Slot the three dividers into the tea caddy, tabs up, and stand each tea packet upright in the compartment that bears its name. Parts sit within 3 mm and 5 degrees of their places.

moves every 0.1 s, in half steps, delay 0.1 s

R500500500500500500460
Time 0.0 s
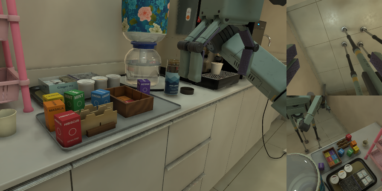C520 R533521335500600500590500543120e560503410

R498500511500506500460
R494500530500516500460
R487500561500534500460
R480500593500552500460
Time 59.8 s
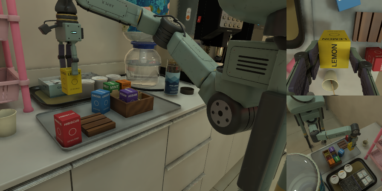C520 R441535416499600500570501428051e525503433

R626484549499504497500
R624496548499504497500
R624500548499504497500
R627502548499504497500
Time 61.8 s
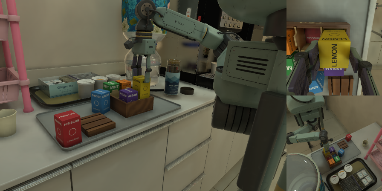C520 R500549438500600500565500424051e586516445

R500538500
R500522500
R500512500
R500506500
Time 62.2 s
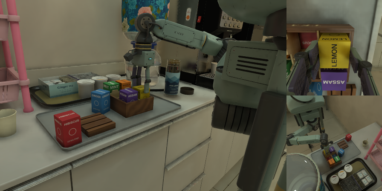C520 R500558438500600500565500424051e587520446

hold
hold
R500502500500500500512
hold
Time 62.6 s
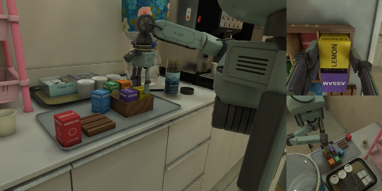C520 R500559438500600500565500424051e587521446

hold
hold
hold
hold
R500490500
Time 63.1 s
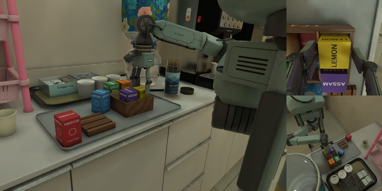C520 R500559438500600500565500424063e587521446

R500474500
R498464496
R491466489
R475478469
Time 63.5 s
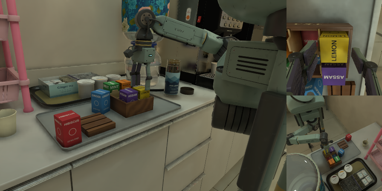C520 R500554438500600500565500424063e587519446

R454492442501498498500
R438498417501496498500
R428500403500496500500
R424500398499496502500
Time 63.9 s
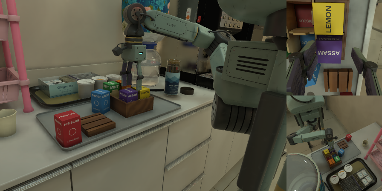C520 R490552425501600501566500425063e577513446

R423502400499496502500e394482496
R422502398499496502500e382498495
R423500397499496502500e382496485
R423500400499496502500e379506478
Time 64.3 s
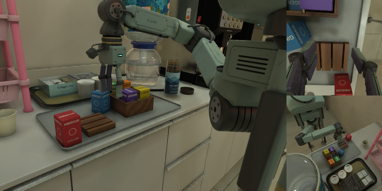C520 R473552403500600500569500427063e554509445

R423500397499494502500e376510469
R423502397e381502458
R427500405500496500500
R438498417e414496452
